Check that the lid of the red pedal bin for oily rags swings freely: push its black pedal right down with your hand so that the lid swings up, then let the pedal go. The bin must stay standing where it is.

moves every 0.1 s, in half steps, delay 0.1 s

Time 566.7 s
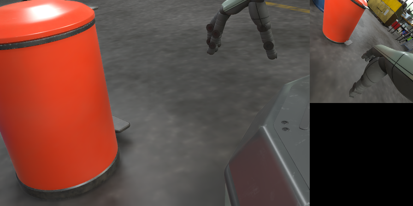C528 R546559419500600500415500552115t519487648i527625649m505626650r484626645e574521323

hold
Rt508504502i500504499m500501500
Rt544531501i502518492m500511498r500505499
Rt569567484i505534480m500527495r498514495
Rt559596460i506539471m500541486r496535482
Rt512601444i505527477m501542476r495534480
Rt479573456m501522485r496528479
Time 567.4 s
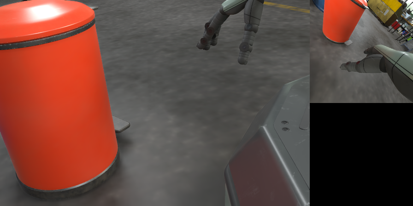C528 R546559419500600500415500552096t580533642i531650637m505647647r483637642e574521323

Rt478534479i501506493m501512489r498511490
Rt488509496i501504496m500504496r499503497
Rt495495509i502494505m500468519r500485512
Rt490486517i503484513m500401518r504428524
Rt481479519i503477517m501375469r508384489
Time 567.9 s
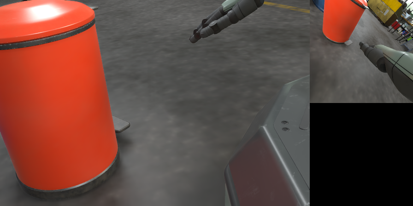C528 R546559419500600500415500552030t572620594i535666623m506673632r478666624e574521323

Rt472480513i502476514m501411434r508400439
Rt480488505i501484507m501469439r505452433
Rt489494501i500493502
Rt498500498i500500499m500501491
Rt499500498i500503497r500501494
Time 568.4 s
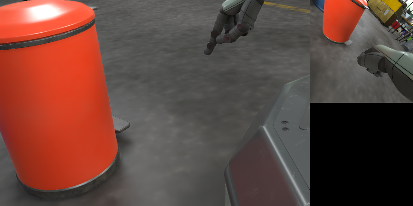C528 R546559419500600500415500552000t542596613i537628648m507548581r487544577e574521323

R490506501t500499499
R475514503t501497501m500500499
R459522503500498500500t500497502
R443530505500496500500
R429538508500496500500
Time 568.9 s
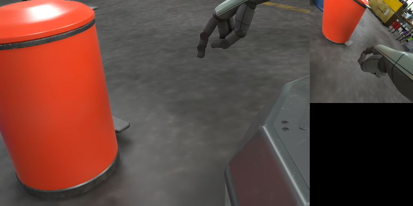C528 R540562419500600500414500552000t542593613i537631645m507548577r487545571e574521324

R416542508
R412544508502496502500
R412544508502494502500
R412544510
R412546510502496502500
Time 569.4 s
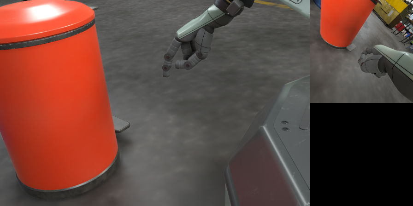C528 R518574421501600499412501548000t542593614i537631645m507548577r487545571e572521330

R414546510502494502500
R414548510
R420548509502496502500
R429546506502496502500
R439540505502496502500
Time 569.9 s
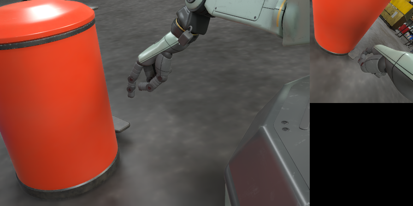C528 R495587424501600500410501544000t542593614i537631645m507548577r487545571e565519340

R449536506
R463528506
R475522503500500502500
R486512500
R494504501
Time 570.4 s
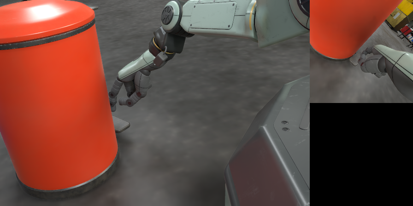C528 R483596425500600500410501543000t542593614i537631645m507548577r487545571e558517348

hold
hold
R500502500
R500512500
R500524498
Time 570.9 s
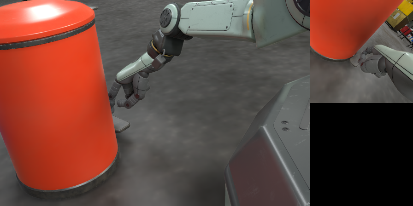C528 R482598425500600500410500543000t542593614i537631645m507548577r487545571e557517348

R502532498
R502534498
R504528496
R508522497
R513526493
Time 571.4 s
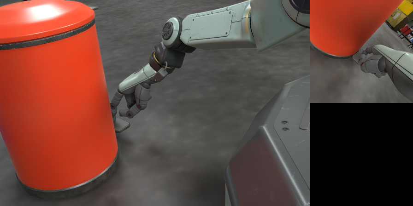C528 R482604425499600500410499543000t542593614i537632645m507548577r487545571e556516350

R513532491
R513536491i499498502
R511540491i499497502
R509542491i499495503
R507542493i498493503
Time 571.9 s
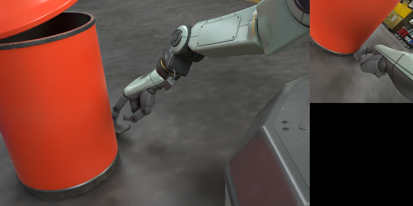C528 R484608425494600502410494543000t542593614i538639642m507548577r487545571e558516350

R505542493i498492504
R505542493i498490504
R505540493i497489505
R505536493i497488505
R505530493i497487505
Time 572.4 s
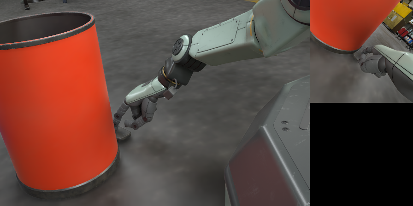C528 R484613425494600502410494543000t542593614i539639642m507548577r487545571e556515352

Ri497486506
Ri496484506
Ri496482506
R507524493i496480506
R507512491i496480506
R509496491
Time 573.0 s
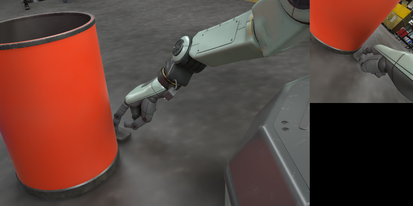C528 R484613425493600502410493543000t542593614i538637643m507548577r487545571e556515352

R509482493i496481506
R505472495497498490500i498484505
R500464500i499492502
R502458500i501499500
R508452501
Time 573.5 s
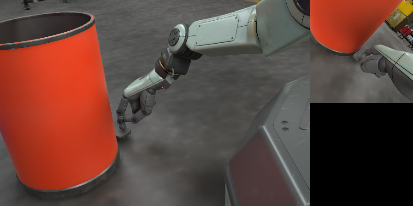C528 R485607424499600500409499542000t542593614i534616650m507548577r487545571e558517349

R514444504i502507499
R526436505i502512497
R537432508i502512496
R545434509i501508497
R547442512
